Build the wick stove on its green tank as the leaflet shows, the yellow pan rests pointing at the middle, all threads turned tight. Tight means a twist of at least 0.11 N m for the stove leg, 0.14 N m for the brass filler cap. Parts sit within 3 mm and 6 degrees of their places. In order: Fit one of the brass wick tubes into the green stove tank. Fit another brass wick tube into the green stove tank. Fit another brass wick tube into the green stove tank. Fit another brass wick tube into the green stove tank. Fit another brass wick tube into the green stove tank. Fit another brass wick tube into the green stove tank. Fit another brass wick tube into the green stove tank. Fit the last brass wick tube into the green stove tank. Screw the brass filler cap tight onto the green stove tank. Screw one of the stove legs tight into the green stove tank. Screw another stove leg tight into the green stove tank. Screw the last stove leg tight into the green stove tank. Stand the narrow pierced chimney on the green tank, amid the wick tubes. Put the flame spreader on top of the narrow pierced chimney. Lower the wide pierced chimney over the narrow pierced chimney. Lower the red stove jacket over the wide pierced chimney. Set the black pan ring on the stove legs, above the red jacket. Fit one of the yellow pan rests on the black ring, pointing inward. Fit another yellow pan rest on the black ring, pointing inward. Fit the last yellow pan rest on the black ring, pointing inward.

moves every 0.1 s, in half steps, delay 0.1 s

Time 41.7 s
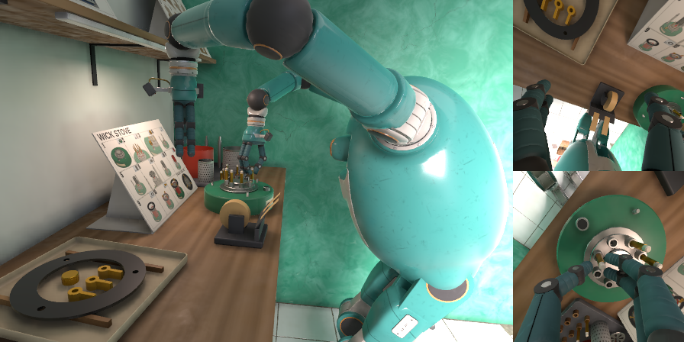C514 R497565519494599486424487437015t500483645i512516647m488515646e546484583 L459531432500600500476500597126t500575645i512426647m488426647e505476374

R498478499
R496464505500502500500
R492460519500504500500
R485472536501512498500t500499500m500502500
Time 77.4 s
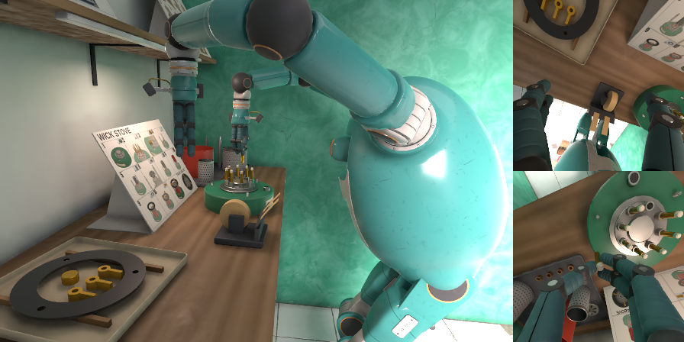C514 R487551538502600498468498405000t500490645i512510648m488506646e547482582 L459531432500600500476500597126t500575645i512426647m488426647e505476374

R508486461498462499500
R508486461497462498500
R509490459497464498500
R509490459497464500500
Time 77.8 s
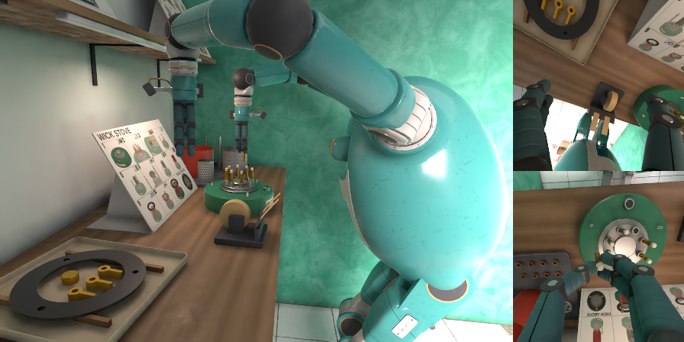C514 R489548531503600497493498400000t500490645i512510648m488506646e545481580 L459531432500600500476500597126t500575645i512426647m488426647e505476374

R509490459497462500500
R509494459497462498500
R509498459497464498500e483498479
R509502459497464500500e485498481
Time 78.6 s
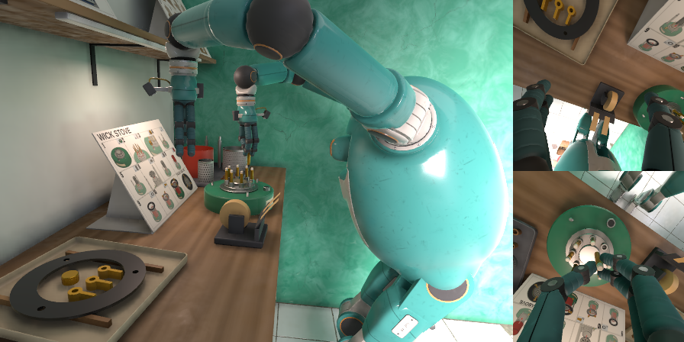C514 R493548513506600495548493412000t500490645i512510648m488506646e538482573 L459530432500600500476500597126t500575645i512426647m488426647e505476374

R504540485497472500500
R503540492
R500532497500496500500
R499518502
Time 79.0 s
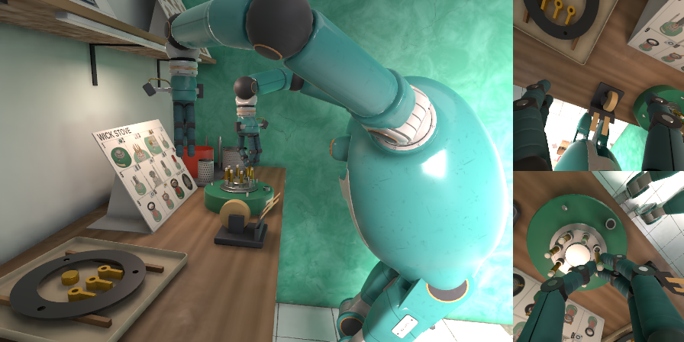C514 R494557509507600495564492423000t500490645i512510648m488506646e535487572 L459531432500600500476500597126t500575645i512426647m488426647e505476374

R500506500
hold
R500500500
hold
R502504501500500497500
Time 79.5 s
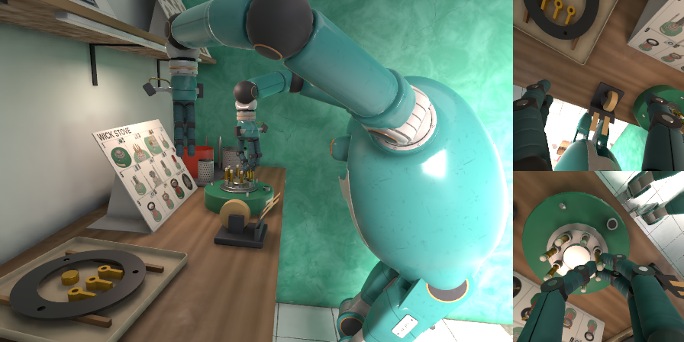C514 R494559509507600495564492424000t500490645i512510648m488506646e535489571 L459531432500600500476500597126t500575645i512426647m488426647e505476374

R503506500498500496500
R503506500498500496500
R500506500
R500508500
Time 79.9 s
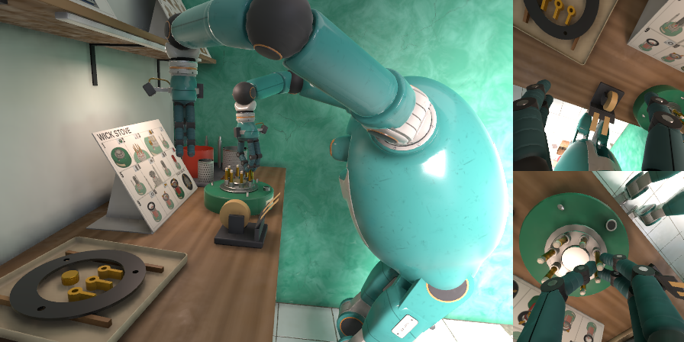C514 R494560509509599494564490424000t500490645i512510648m488506646e534490571 L459531432500600500476500597126t500575645i512426647m488426647e505476374

R500508500e500498500
R500512500e500498500
R500514500
R500514500
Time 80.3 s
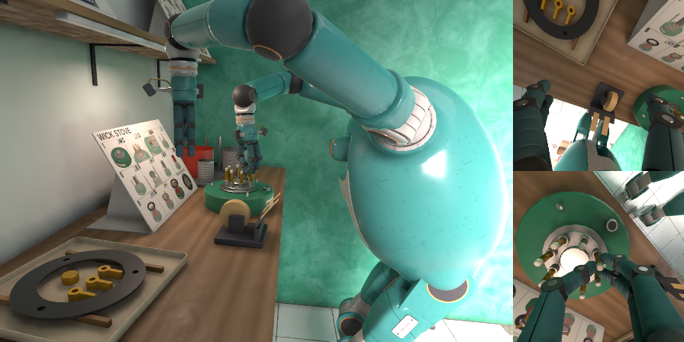C514 R494563509509599494564490424000t500490645i512510648m488506646e534490571 L459531432500600500476500597126t500575645i512426647m488426647e505476374

R500514500
R500508500
hold
hold
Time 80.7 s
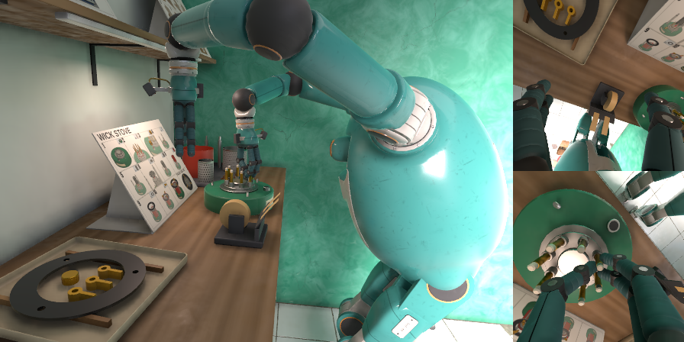C514 R494565509509599494564490424000t500490645i512510648m488506646e534491571 L459530432500600500476500597126t500575645i512426647m488426647e505476374

Rt500502500i500496499 L495504496t500492500i500508500m500508500
Rt500501500i500499500 L488508493t500488500i500512500m500512500
Rt500499500i500502500m500502500 L483512489500502500500t500489500i500511500m500511500
Rt500497499i500503499m500503500 L481516488499504502500t500491499i500511499m500511499
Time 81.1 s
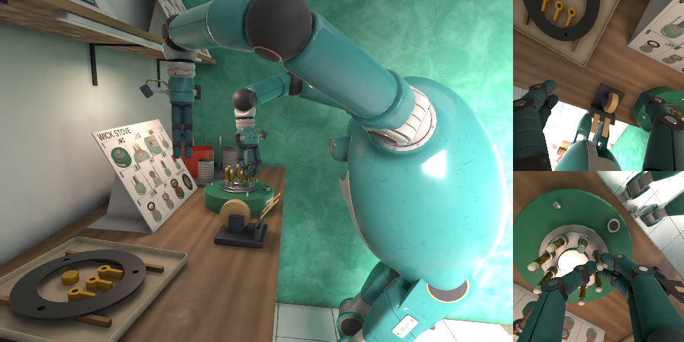C514 R494565509509599494564490424001t500490646i512511648m488506646e534491571 L457532430500600500477500597110t500564646i512437647m488437647e505477374

Rt500496499i500504499m500505500 L477520487499510502500t500493500i500511500m500511500
Rt500494500i500506500m500507501 L474524485499516502500t500494500i500511500m500511500
Rt500496500i500504500m500507501 L470528479499520502500t500494500i500512500m500512500
R500498500 L467532477499524502500t500493500i500512500m500512500
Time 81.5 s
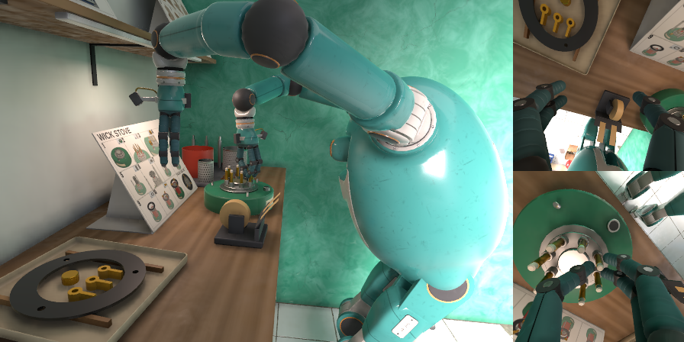C514 R494565509509599494564490424011t500485645i512516647m488511646e534491571 L452537427499600500486500599092t500557646i512448647m488448647e504479374

R500486500i500500499 L466532479498524503500t500493500i500512500m500512500
R500470503i500499499 L466532479496522502500t500492500i500512500m500512500
R504456508m500501500 L467530477497522500500t500491500i500512500m500512500
R508450522 L466532476499522502500t500491500i500512500m500512500
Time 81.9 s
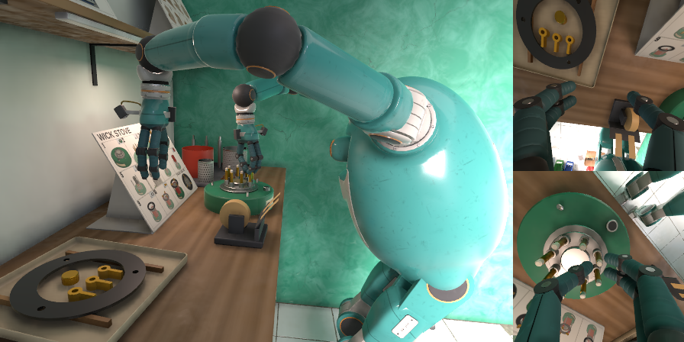C514 R495559510509599494564490424014t500484645i512516646m488515647e535489572 L444545422498600498506502600066t500547646i512464647m488464647e501483375

R519454550502500501500e539472538 L466532476498524503500t500491500i500505500m500505500
R529460576e557476557 L467532477498524503500t500490500i500505500m500505500
R536470591500500503500e566482562 L467530477498522503500t500488500i500504500m500504500
R537476595502500504500e576486565 L467530474496522502500t500492500i500501500m500501500
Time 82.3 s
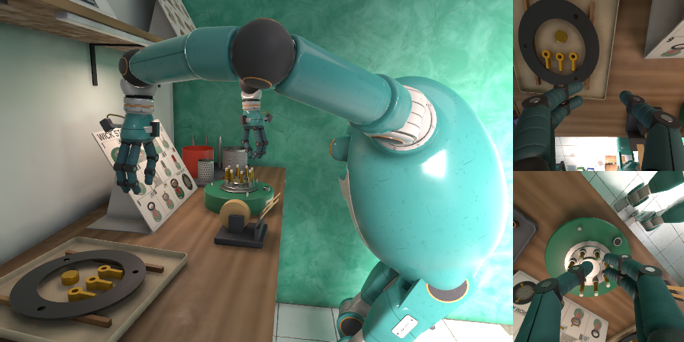C514 R499551522508600495564491424015t500484645i512516646m488515647e542484580 L437551417496600497521504598049t500537646i512471647m488471647e500486375

R537478595e577490557 L467530474497522500500t500494499i500507499m500507499
R537478595503500502500 L467530474499522502500t500497500i500501500m500501500
R537476595 L468528473498522503500t500494499i500505499m500505499
R537472595503500502500 L468526473496524502500t500486497i500508498m500508498
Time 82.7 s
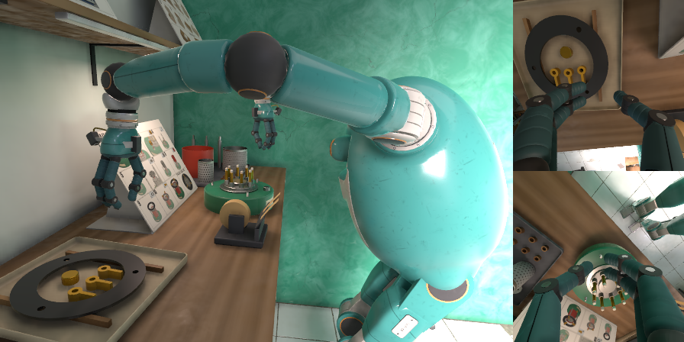C514 R508545546504600497564495423015t500484645i512516646m488515647e564482596 L429558410495600496540506592037t500529645i512475646m488475646e497491377

R536470594 L468528473497524500500t500499500i500498500m500498500
R534464593503502502500 L467530471497522500500i500496501m500496501
R532458589 L467528471496522502500
R531454587503500502500 L467528471496522502500
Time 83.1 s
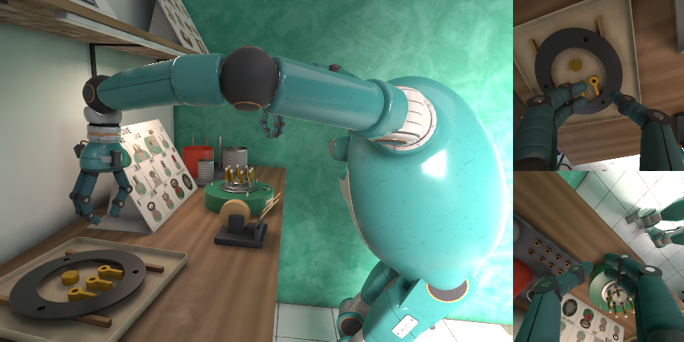C514 R514538565502600498564497423015t500484645i512516646m488515647e578482601 L423564404494600495554508584034t500526645i512475646m488475646e495495380

R529456583e559492508 L468528473496522502500
R525464578502500501500 L468530473496524502500
R520486559502500501500 L468532473497524500500
R514506541 L470534474497522500500
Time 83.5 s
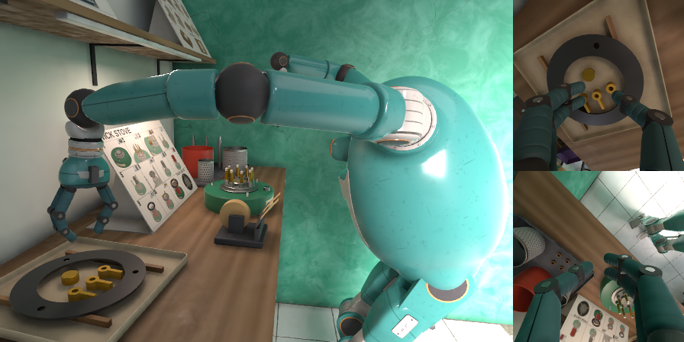C514 R521530584500600499564499423015t500484645i512516646m488515647e593482604 L415571397492599493569510571037t500528645i512474647m488474647e491502386

R506508522 L474534478496518502500
L481532482496516502500
L489530489
L493526492500502500500
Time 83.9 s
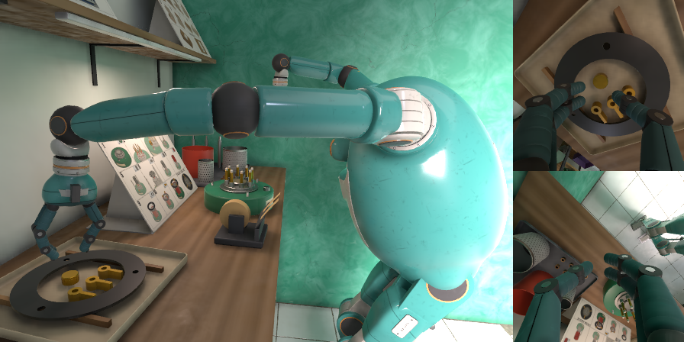C514 R521531587500600500564500423015t500484645i512516646m488515647e594482604 L411577393491599492577512563037t500528645i512474647m488474647e489508391

L497516498
hold
hold
hold
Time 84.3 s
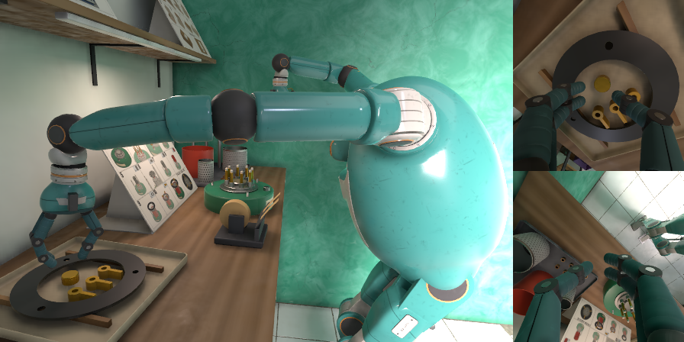C514 R521531587500600500564500423015t500484645i512516646m488515647e594482604 L410580393491599492577512563037t500528645i512474647m488474647e489511393

L500520503500490500500
R500502500 L504540505500480500500
L504548505500482500500
R500500500 L500542503502488501500
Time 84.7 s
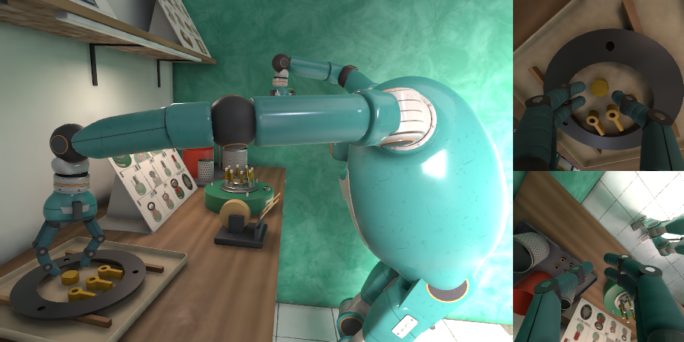C514 R521531587500600500564500423015t500484645i512516646m488515647e594482604 L410587394492599491570512570037t500528645i512474647m488474647e488514395

L500526500
L498508499
L500502500
Lt500496500i500505500m500505500
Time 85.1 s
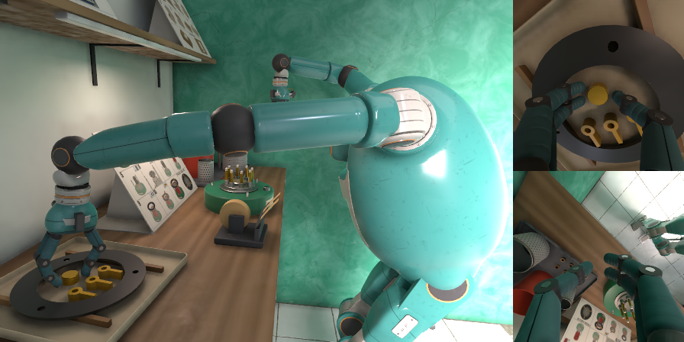C514 R522531587500600500564500423015t500484645i512516646m488515647e594482604 L411590394492599492568511572037t500527645i512474647m488474647e488517396

Lt500496500
Lt500496500i500505500m500505500
Lt500496500i500505500m500505500
Lt500496500i500505500m500505500
Lt500496501i500505500m500505500
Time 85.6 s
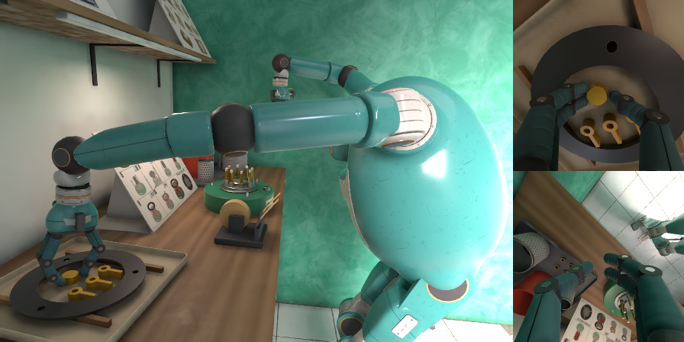C514 R521531587500600500564500423015t500484645i512516646m488515647e594482604 L411590394492599492568511572025t500522645i512480647m488480647e488517396

Lt500499500i500501500m500501500
Lt500494498i500505498m500505498
Lt500488495i500510496m500510496
Lt500484493i500513495m500513495
L500498500t500485494m500511496
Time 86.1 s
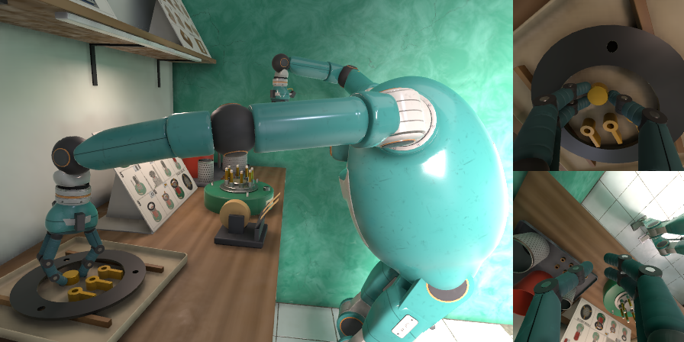C514 R521531587500600500564500423015t500484645i512516646m488515647e594482604 L411590394492599492568511572022t500521645i512482646m488482646e488517396

L500488500t500484494i500513496m500512496
L500474500
L504458505
L511448516500498500500
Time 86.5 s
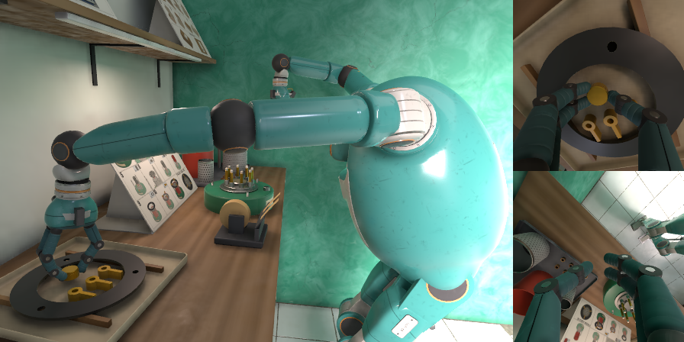C514 R521531587500600500564500423015t500484645i512516646m488515647e594482604 L411585394492599492568512572021t500520645i512482647m488482646e489513393

L527444537500492500500
L544446557500486500500e512436461
L556454571500484500500
L561464581501484498500
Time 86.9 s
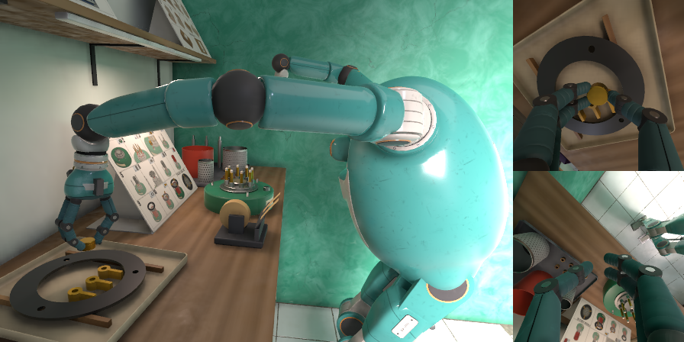C514 R521531587500600500564500423015t500484645i512516646m488515647e594482604 L418575403492599491563512577021t500520645i512482647m488482646e491503386

L564470583501482498500
L564474583501482498500
L564478583501482498500
L564480583501484498500
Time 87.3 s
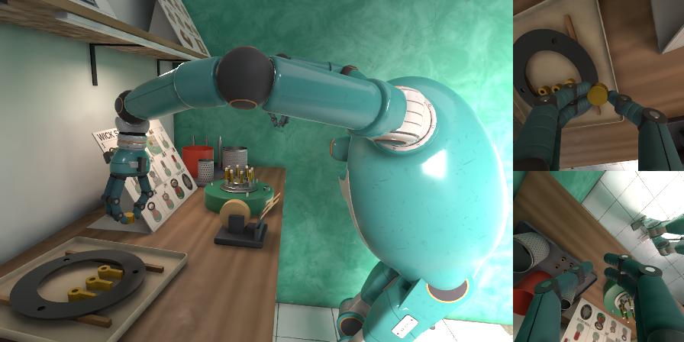C514 R521531587500600500564500423015t500484645i512516646m488515647e594483604 L434568424493599491551512585021t500520645i512482647m488482646e494493384

L567480583500484497500
L567482583501482498500e494474531
L569482584501482498500e494476533
L570482583500482500500e493482535
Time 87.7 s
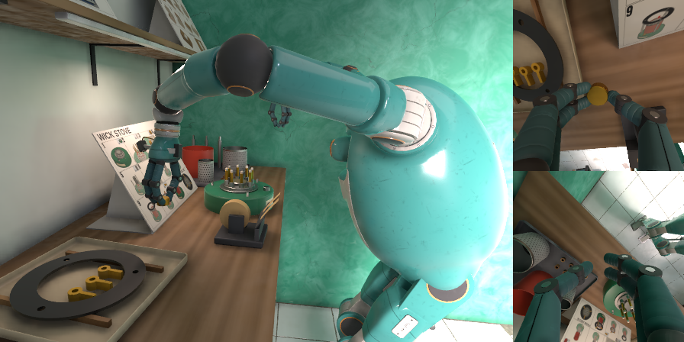C514 R521531587500600500564500423015t500484645i512516646m488515647e594483604 L447564440495599490541511591021t500520645i512482647m488482646e493489387

L571484581500482500500e492484539
L570486580501482498500e492486542
L571482581501484498500e493482551
L573486579498484499500
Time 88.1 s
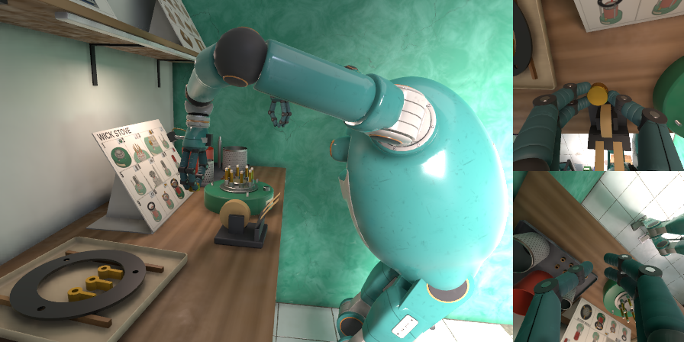C514 R521531587500600500564500423015t500484645i512516646m488515647e594483604 L462560459496599490528511595021t500520645i512482647m488482646e491486396

L573488579500482500500
L573486579501482498500
L571486578501484498500
L571488578500484500500e505484575
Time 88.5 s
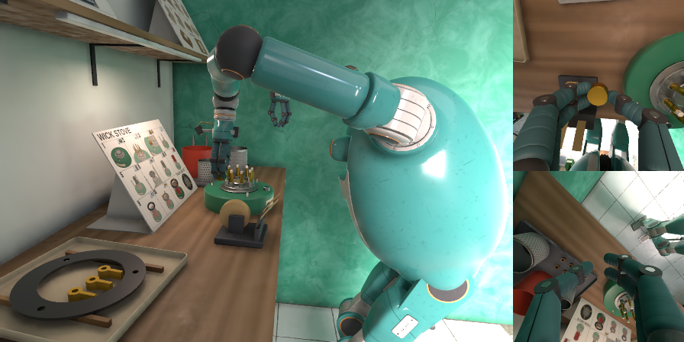C514 R521531587500600500564500423015t500484645i512516646m488515647e594483604 L480557478498599489514512598021t500520645i512482647m488482646e490482413

L574488581500482500500e510482579
L574492581500482500500e513488581
L573500579500484500500
L571506578500484500500
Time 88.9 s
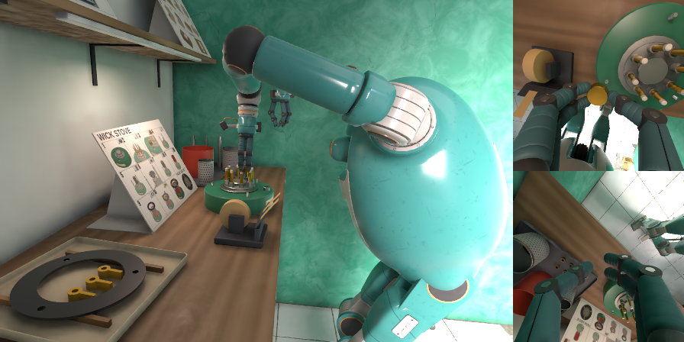C514 R521531587500600500564500423015t500484645i512516646m488515647e594483604 L494555494499599488503512599021t500520645i512482647m488482646e492479427

L567526573500482500500
L561540568500484500500
L543552546500488500500
L523556526501492498500
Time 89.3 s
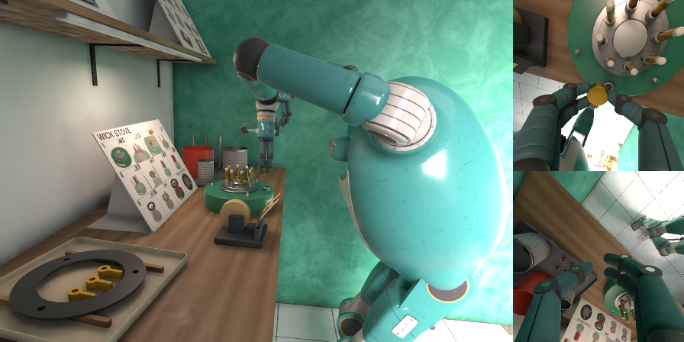C514 R522531587500600500564500423015t500484645i512516646m488515647e594483604 L508562510500599487491513599021t500520645i512482647m488482646e496482445

L508548509501494498500
L502534501
L500518500502500501500
hold
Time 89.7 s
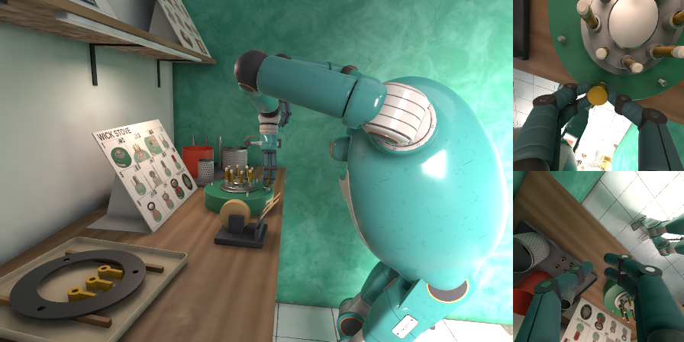C514 R521531587500600500564500423015t500484645i512516646m488515647e594483604 L510571512501599487487513598021t500520645i512482647m488482646e497488450

hold
L500500500
hold
L499504502501500498500
L498508503504500498500
L498512503
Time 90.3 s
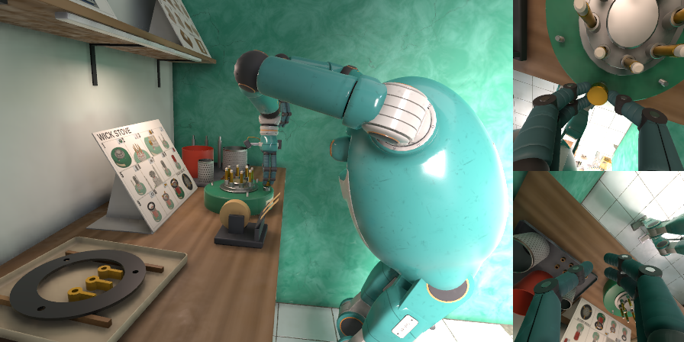C514 R521531587500600500564500423015t500484645i512516646m488515647e594483604 L510572512501599488487512598021t500520645i512482647m488482646e496489450

L500514500
L500516500
L500514500
L502508501
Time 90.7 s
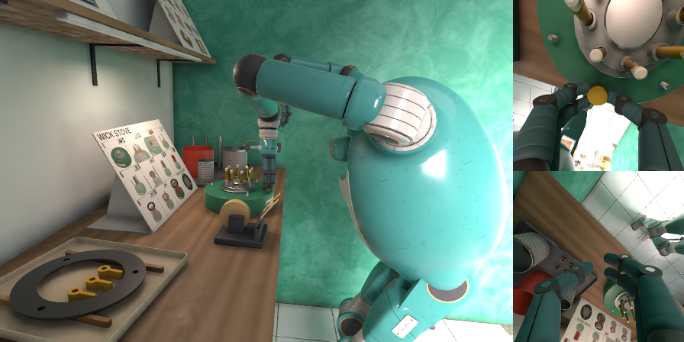C514 R521531587500600500564500423015t500484645i512516646m488515647e594483604 L510575512502599489487511599021t500520645i512482647m488482646e496491450

L500504500
hold
hold
L502504501500546500500t500479491i500518492m500516494e504496505
L503504500500592500500t500478490i500520492m500517494
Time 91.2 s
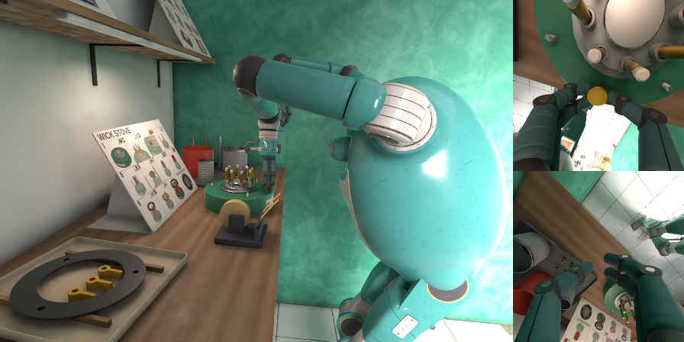C514 R522531587500600500564500423015t500484645i512516646m488515647e594483604 L510575512501599489492511599021t500520645i512482647m488482646e496491450

L503504500500606500500t500478490m500518494
L501504498500608500500
L501504498502610501500
L501504498502608501500
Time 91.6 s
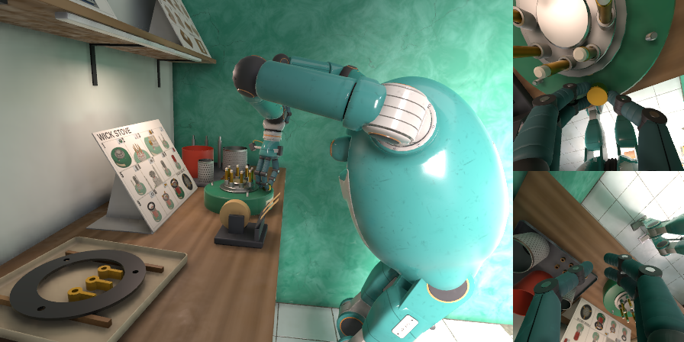C514 R522531587500600500564500423015t500484645i512516646m488515647e594483604 L510576512492599493572510568020t500519644i512482646m488483646e495492449

L500504497500608500500e492502484
L500504497500608500500
L498504499500610500500
L498504499500610500500
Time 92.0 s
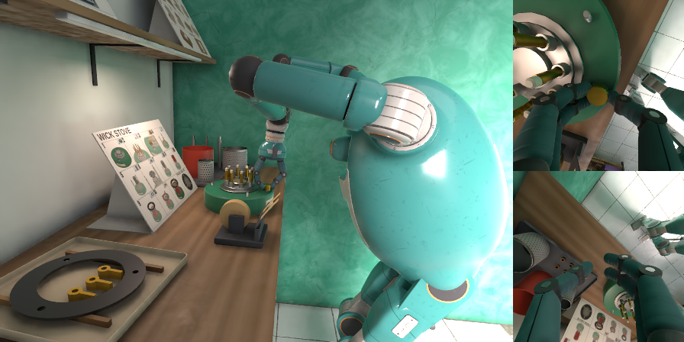C514 R522531587500600500564500423015t500484645i512516646m488515647e594483604 L510576512490599502599510494020t500519644i512482646m488483646e493492444

L498504499500610500500
L497504500500608500500e490506477
L497504500500608500500
L497504500500610500500
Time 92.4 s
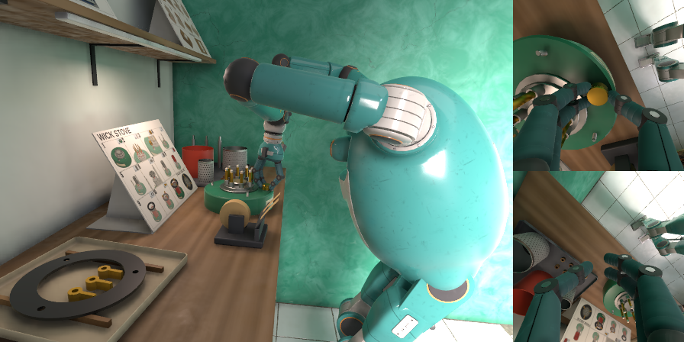C514 R522531587500600500564500423015t500484645i512516646m488515647e594483604 L510576511495599509563510423020t500520644i512482646m488483646e491494439

L497504500500610500500
L497504500500600500500
L499504502500564500500
hold
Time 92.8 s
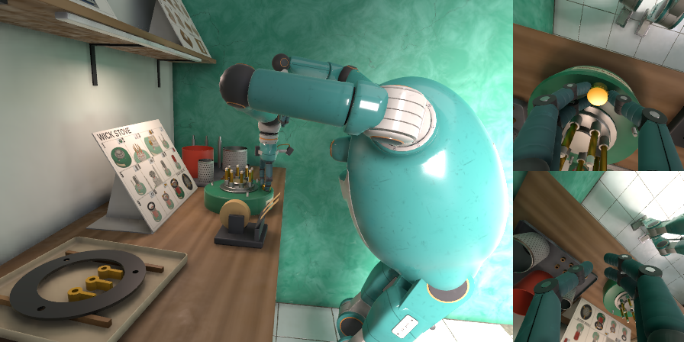C514 R522531587500600500564500423015t500484645i512516646m488515647e594483604 L510576511502599511501511401020t500520644i512482646m488483646e489498436

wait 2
Lt500488496i500510497m500508497
Lt500500501i500501500m500501500
Lt500501500i500499500m500499500
L500504500t500502500i500497500m500497500
Lt500503499i500496500m500496500
hold
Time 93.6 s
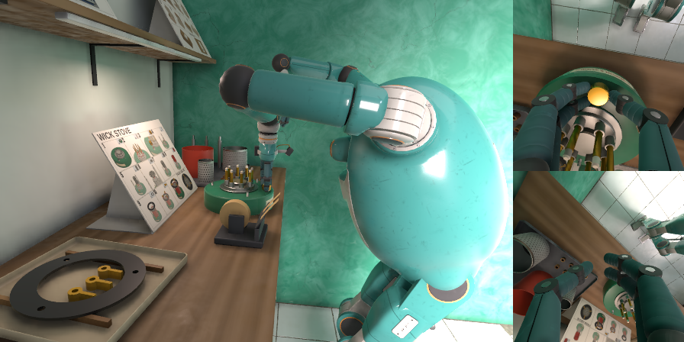C514 R521531587500600500564500423015t500484645i512516646m488515647e594483604 L510576512502599511500511401025t500523645i512480647m488481647e489498436

hold
Li500498500m500498500
L500500500500478500500m500497500
L503498500500436500500t500500501e505482506
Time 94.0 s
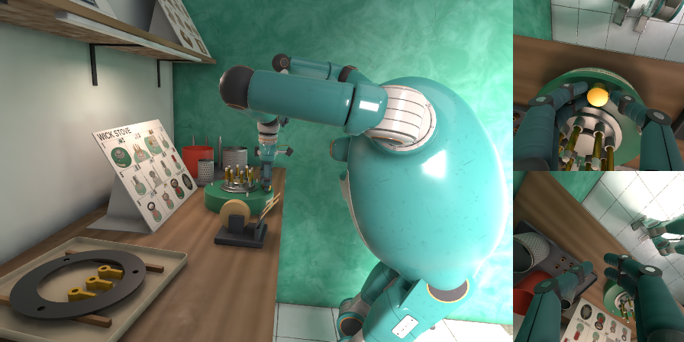C514 R521531587500600500564500423015t500484645i512516646m488515647e594483604 L510576511502599511502511401030t500525645i512477647m488478647e489498436

L503496500500408500500i500499500
L502496501500400500500
L504500501500398500500t500501500
L502498501500398500500e512484524
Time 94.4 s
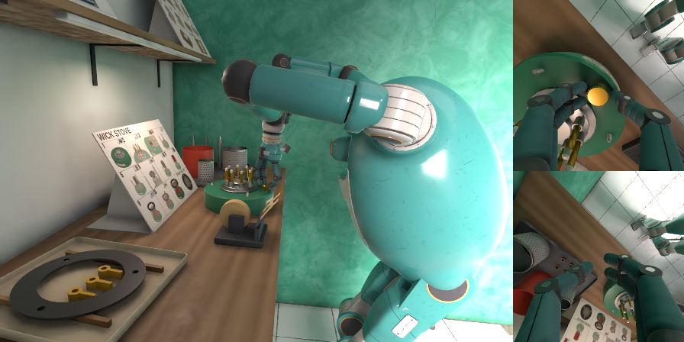C514 R522531587500600500564500423015t500484645i512516646m488515647e594482604 L510576511495599509564510424032t500525645i512476647m488476647e491495439

L502498501500398500500
L503500502500398500500
L500500503500398500500
L500500503500398500500e512492524
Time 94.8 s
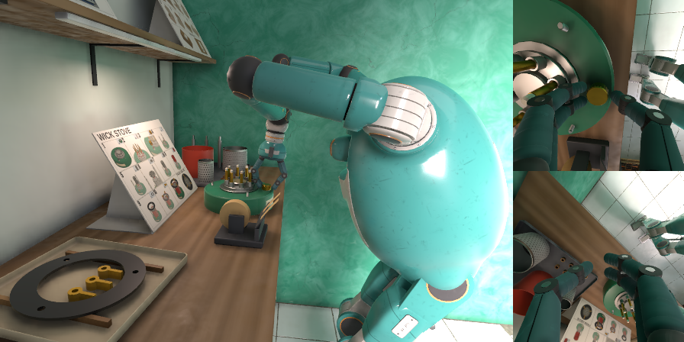C514 R522531587500600500564500423015t500484645i512516646m488515647e594482604 L511576512490599502599510491033t500526645i512476647m488476647e493492444

L500500503498398499500
L500500503498398499500
L498500503500400500500
L498502503500400500500e507496513
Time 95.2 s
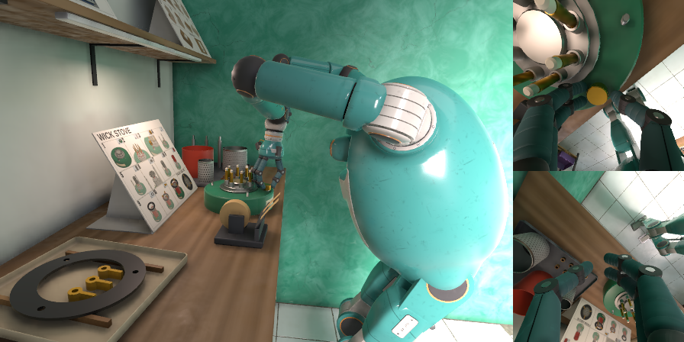C514 R521531587500600500564500423015t500484645i512516646m488515647e594482604 L510575512492599493577510563033t500526645i512476647m488476647e495491449

L499502502500398500500
L497502500500398500500
L497502500498422499500
L500500500498464499500
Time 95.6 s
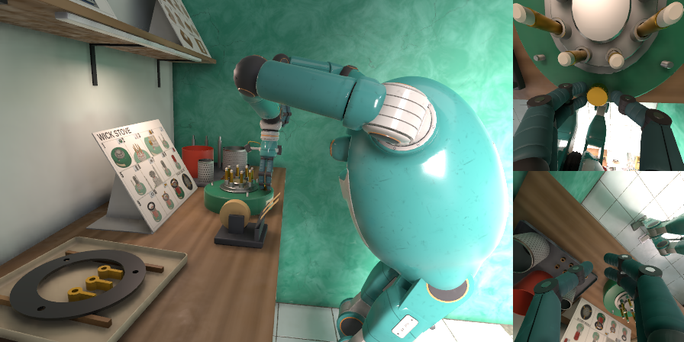C514 R522531587500600500564500423015t500484645i512516646m488515647e594482604 L510576512499599489513511599033t500526645i512476647m488476647e496491451

L500500500500492500500
hold
Lt500495500i500505500m500505500
hold
Li500505500m500505500
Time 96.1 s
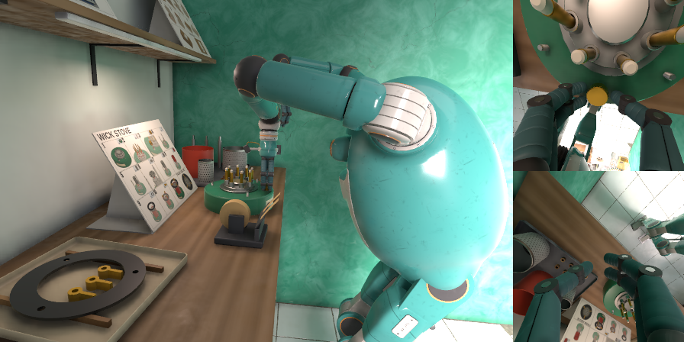C514 R521531587500600500564500423015t500484645i512516646m488515647e594482604 L510576512500599488504511599029t500524645i512478647m488478647e496491451

Lt500495500i500506500m500505500
Lt500501500i500502500m500501500
Lt500492497i500507497m500507497
Lt500482493i500513495m500513495
Lt500475488i500519492m500519492
L502500501500524500500t500477489i500518493
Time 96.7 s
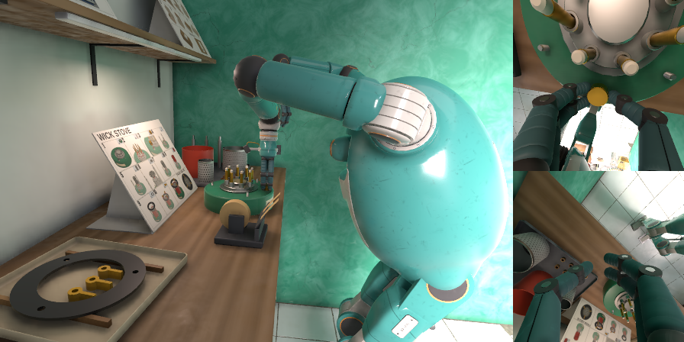C514 R521531587500600500564500423015t500484645i512516646m488515647e594482604 L510576512501599489505511599021t500520645i512482646m488482646e496491451

L503500500500566500500t500477490i500519493
L503498500500594500500e500498497
L501498498500602500500
L501498498502604501500
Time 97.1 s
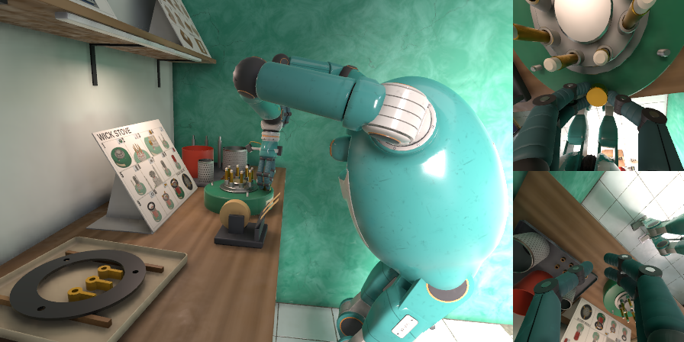C514 R521531587500600500564500423015t500484645i512516646m488515647e594482604 L510576512496599490545511589020t500519644i512482646m488482646e496492451

L502498497502604501500
L501498498500604500500
L500498497500604500500e492498481
L500498497500606500500
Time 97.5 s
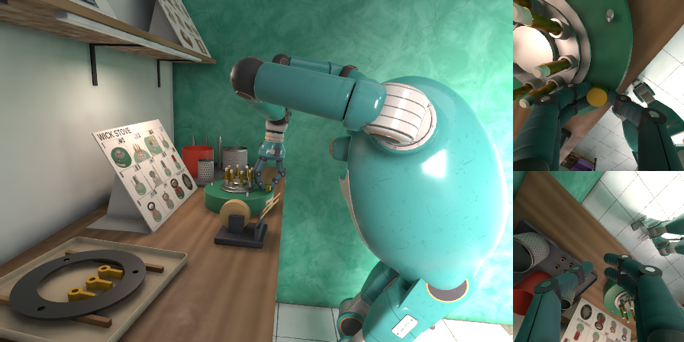C514 R521531587500600500564500423015t500484645i512516646m488515647e594482604 L510576512490599497595510530020t500519645i512482647m488482646e494493447

L500498497499606502500
L498498499500604500500
L498498499500604500500
L497498498502604501500e492502478
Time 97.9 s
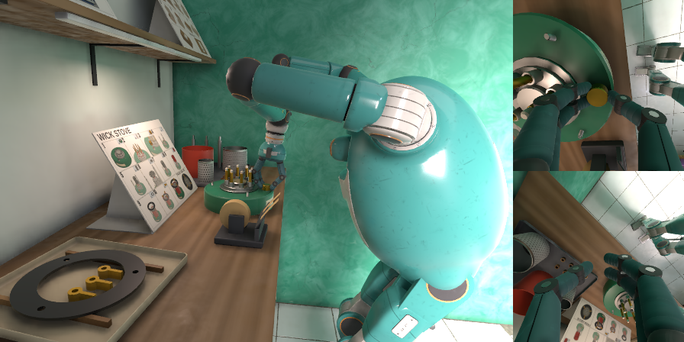C514 R521531587500600500564500423015t500484645i512516646m488515647e594482604 L510576512492599506582510444020t500519645i512483646m488482646e492494441

L497498498500604500500
L497498500500604500500
L497498500500606500500
L497498500502582501500
